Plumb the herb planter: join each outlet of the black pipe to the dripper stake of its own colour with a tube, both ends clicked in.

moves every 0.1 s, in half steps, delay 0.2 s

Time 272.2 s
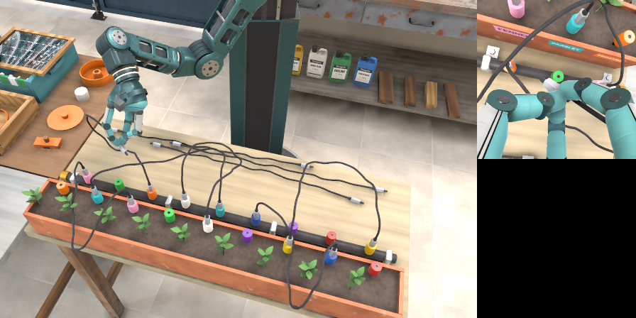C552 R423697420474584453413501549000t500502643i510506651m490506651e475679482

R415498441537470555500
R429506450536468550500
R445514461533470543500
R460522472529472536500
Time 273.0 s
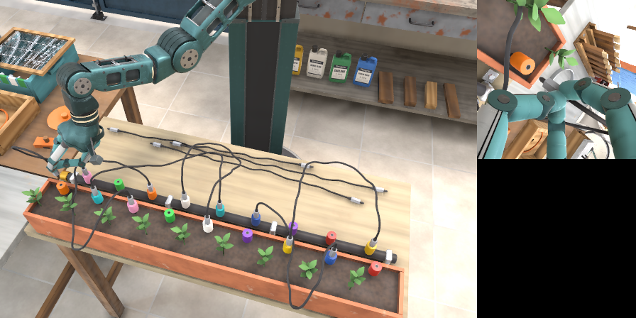C552 R390699401436571470426433499000t500502643i510506651m490506651e465655460

hold
hold
R501500502
hold
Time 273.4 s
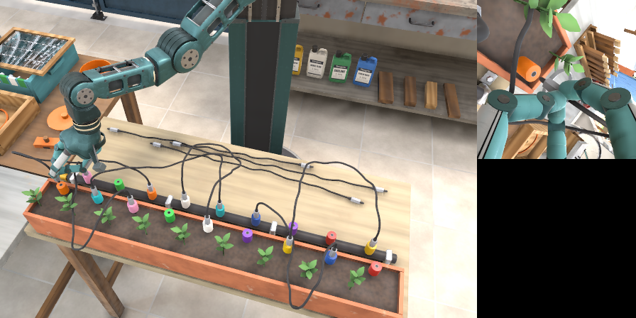C552 R390703401435570470427431496000t500502643i510506651m490506651e465655459

hold
R501508502498500504500
R504514502496502505500
R504516502496500505500
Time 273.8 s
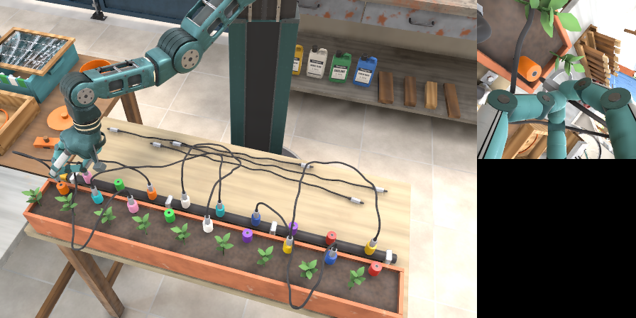C552 R390703401435570470427431496000t500502643i510506651m490506651e465655459

R500514500
R501514502500500500500
R501512502
R503514500
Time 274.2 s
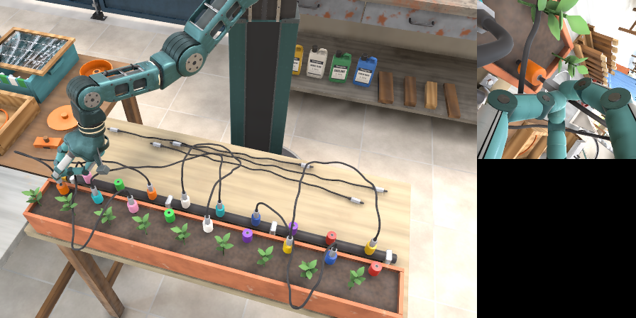C552 R390706401433567469430429498000t500502643i510506651m490506651e467659461

R504516502
R504520502
R505526504
R505526504
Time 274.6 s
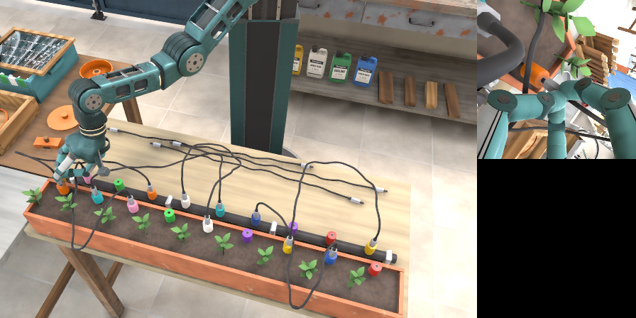C552 R390707401432567469430428498000t500502643i510506651m490506651e467659461

R507530503
R507534503
R508538504
R508538504
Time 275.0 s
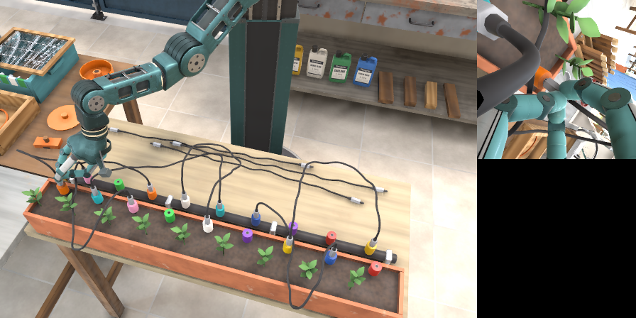C552 R390709401432566468431427499000t500502643i510506651m490506651e468660461

R509540506
hold
R509540506
hold
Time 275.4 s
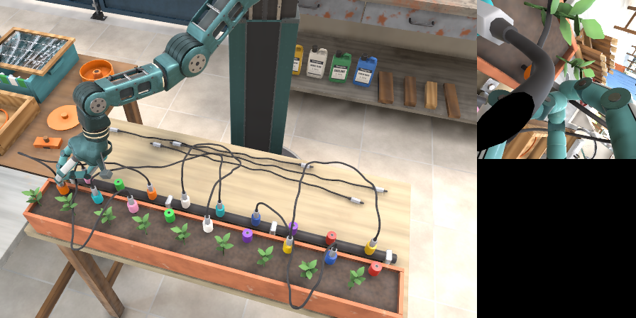C552 R390710401431564468432427499001t500503642i510506651m490506651e468661461

hold
R505520504504500495500t500518485i459476454m542476454
R501502502502502499500t500505497i472484477m528484477
R504498502500502500500t500482507i499499497m501499497
R508496504t500475510i509505502m490506502
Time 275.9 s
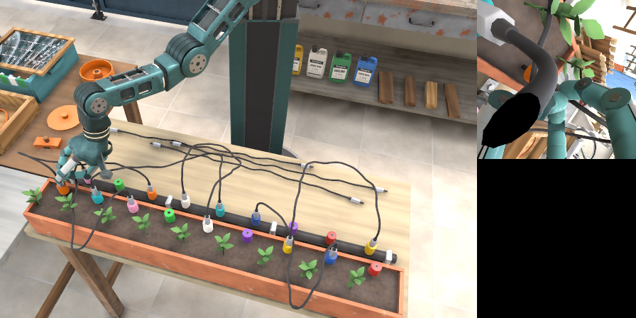C552 R390710401431564467432426499001t500503642i510506651m490506651e469661462

R520492510t500477509i511506502m488507502
R532486516i510506503
R545480522i504502501m496502501
R558478525499500498500
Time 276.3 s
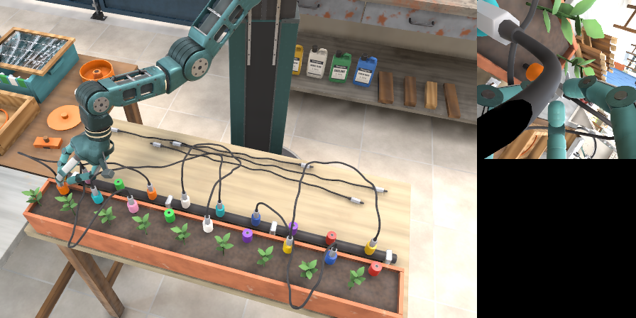C552 R392709402430564468432426500022t500481652i516509652m483510652e471665463

R572474527494502495500m501499500
R584470531486502491500
R597472531479502488500
R611476531474500484500
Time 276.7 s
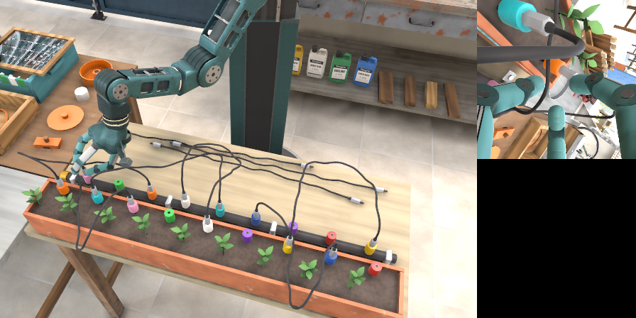C552 R405704407431565467431428502030t500477653i521512653m479512653e479675468

R624482524470498480500
R630486519471496477500
R635492516471492474500
R637498512474490472500
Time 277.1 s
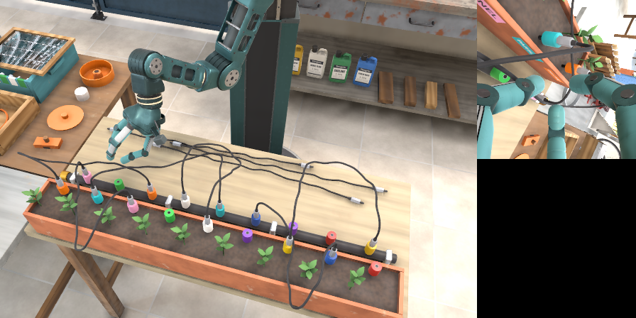C552 R429698413438565455423437514030t500477653i520512653m480512653e491686478

R637502512478490469500
R636506510481490464500
R634512511485488462500
R633518512488488459500
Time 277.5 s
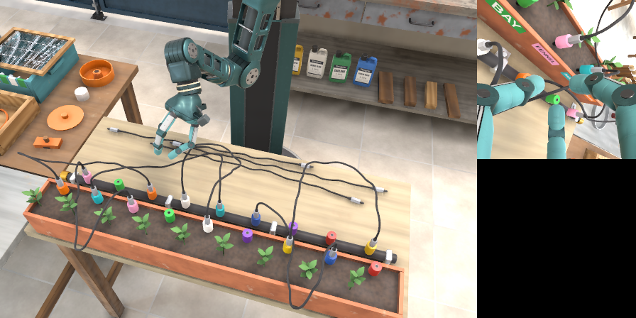C552 R458697415454565439412457520030t500477653i520512653m480511653e505694490

R634528514493488453500
R629536515496490451500
R628542516502492449500
R626546517506492446500
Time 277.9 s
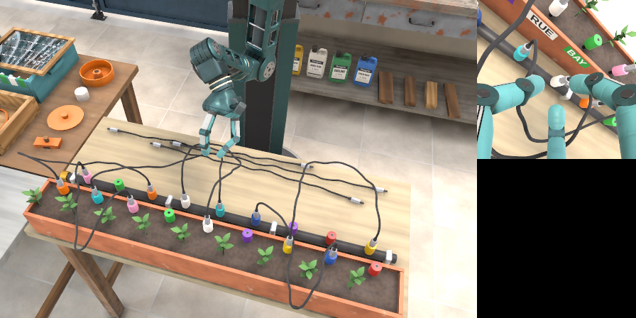C552 R488701417480569431402487515030t500477653i520512653m480511653e518696501

R623550520510494446500
R621554521514496445500
R621556521518498443500
R620560522520500443500
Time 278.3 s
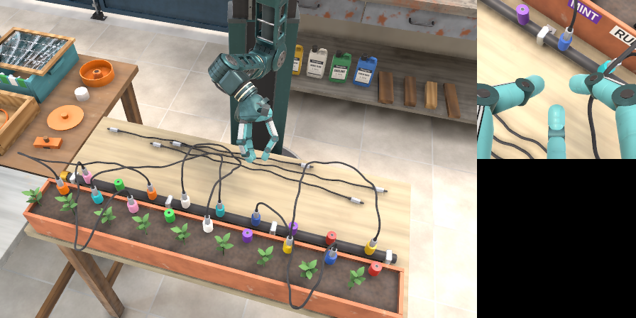C552 R517711420511573433404524511030t500477653i520512653m480511653e526696513

R618562526524502445500
R616564527528504447500
R614564524530508449500
R606564520532512455500
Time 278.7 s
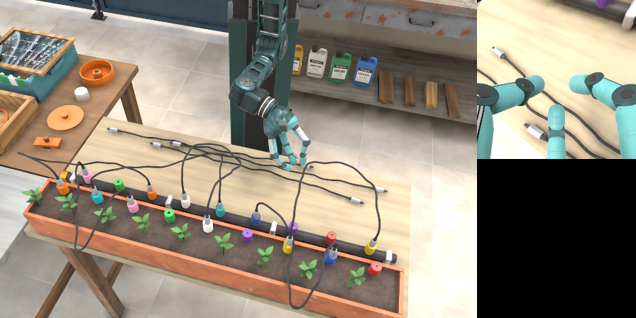C552 R544723425541571444421559517030t500477653i520512653m480511653e528695523

R580556501525516470500
R552542480517516483500
R529520459507510493500
R515500449
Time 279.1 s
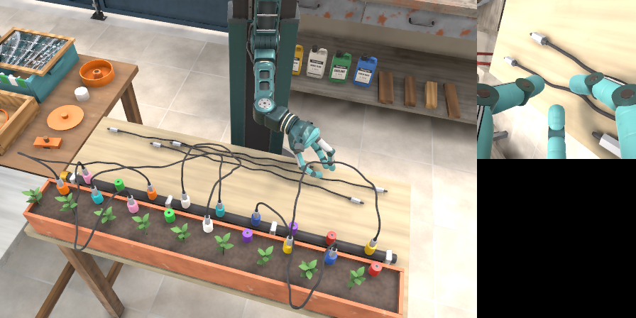C552 R566736429559566453445575537030t500477653i520512653m480511653e522694526

R507494465
R503498488
hold
hold
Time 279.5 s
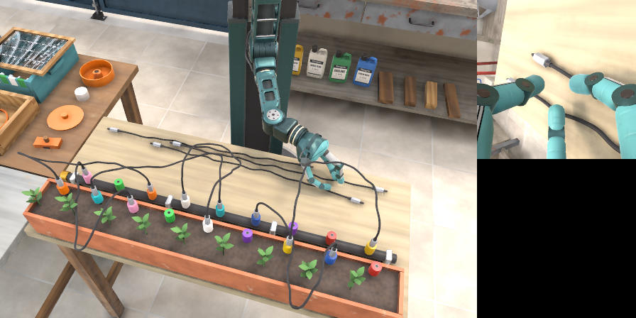C552 R570738420559565453449576541030t500477653i520512653m480511653e521696518

R532498479497510500500
R561500458497520500500
R559516459500514500500
R541530468
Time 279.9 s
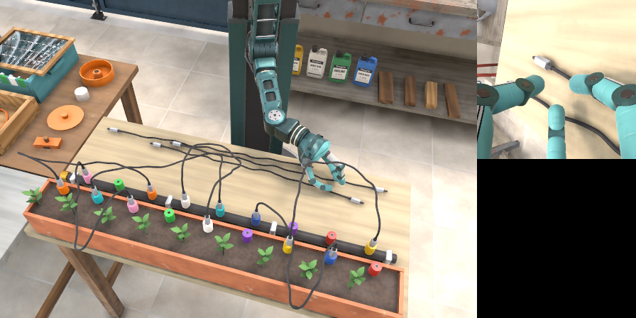C552 R573738418558565450451576542030t500477653i520512653m480511653e520696517

R524528478
R515518487
hold
R502504499t500503500i497499500m503499500
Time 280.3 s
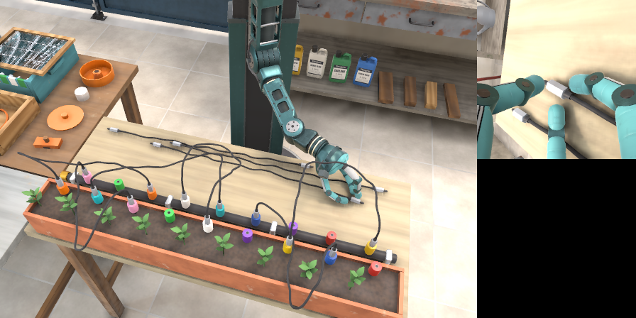C552 R582742411555565447454576545030t500477653i520512653m480511653e521697508

Rt500507498i492496497m508496497
R500504500t500515493i482489490m518489490
Rt500526485i469482477m531482477
R500502500t500523485i472484477m528484477
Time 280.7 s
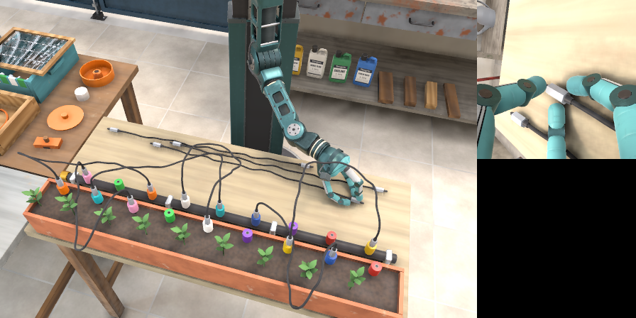C552 R583743410555565447454576545022t500480652i517510652m483510652e522697506

R500502500t500515491i471483476m529483476
Rt500509495i470482475m530483475
Ri469482474m531482474
Rt500511493i467481471m532481471
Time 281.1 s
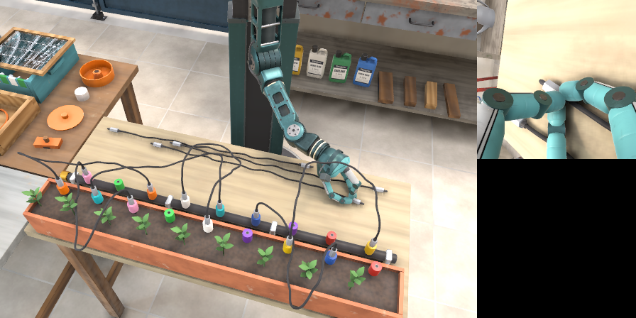C552 R583744410555565447454576545000t500500642i511506649m490506649e522697506

Rt500512492i466481470m533481470
Rt500513491i465480468m534480468
Rt500514490i465480466m535480467
Rt500515489i464479465m536479465
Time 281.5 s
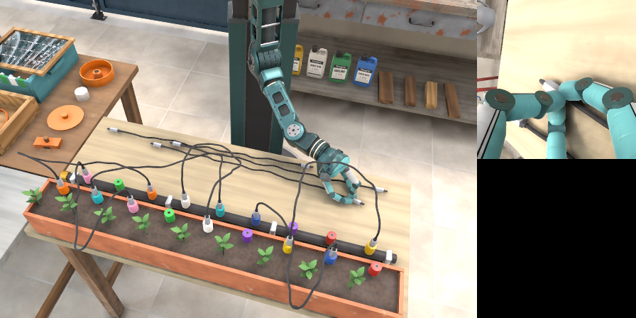C552 R583744410555565447454576545000t500501643i510506650m490506650e522697506

R500500500500502500500i463479464m537479464
R496490501503508493500t500516488i462478463m537478463
R491482504506514488500t500517487i462478461m538478461
R484488519513518481500t500518486i461477459m539477459
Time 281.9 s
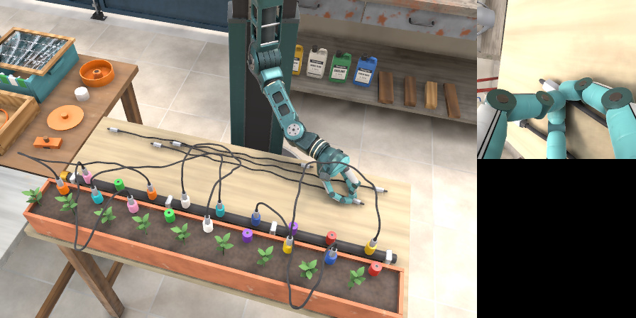C552 R583744410555565446455576546000t500501643i510506650m490506650e522697507

R477498539518518477500i460477458m540477458
R473492559508502487500t500519484i460477456m540477456
R476480572496482501500t500520484i459476455m541476455
R490470561488470514500t500520483i458476453m541476453
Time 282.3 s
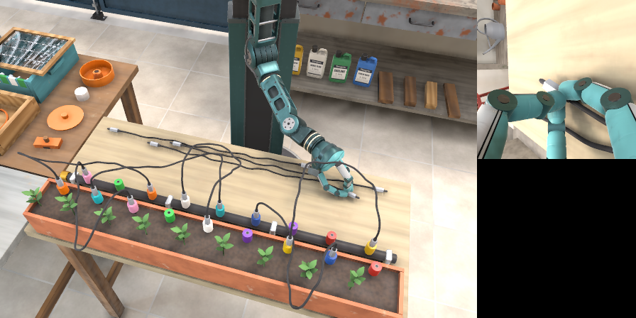C552 R579742416557562446471577557000t500502643i510506651m490506651e519696513

R507466544483464525500
R516458533484460532500t500521482i458475451m542476451
R517452527483456535500t500522481i457475449m543475450
R520434518478454538500t500522480i457475448m543475448
